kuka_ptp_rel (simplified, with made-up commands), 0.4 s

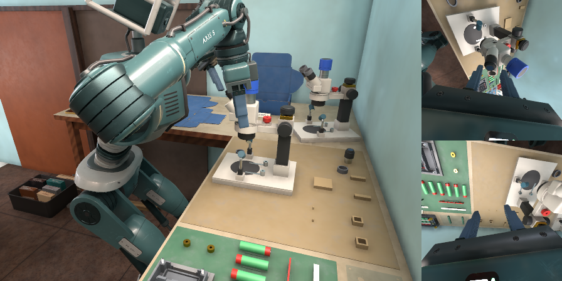R joints 133 65 -94 125 118 -102 56, 330 -245 254, 17 2 -98, -13 99 0, 54. L joints 145 35 -94 136 107 -55 -15, 282 -7 274, 43 -48 -76, 67 -39 63, 39. Torso joints 264. Base. Camera 325 -852 472, -9 91 -41, 100 10 -1

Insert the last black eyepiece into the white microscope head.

L: PTP_REL {A1 -1.51, A2 -0.95, A3 -2.04, A4 -9.44, A5 3.11, A6 -5.39, A7 -3.89}
L: GRIP(42.9)
